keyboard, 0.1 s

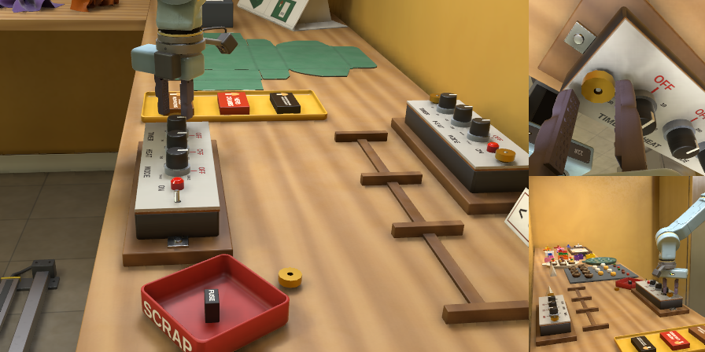R -112 311 897, 1 100 1, 87 0 -49, 31. Camera 398, 1 42 91, 100 -3 0

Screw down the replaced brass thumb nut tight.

> d1 w4 q13
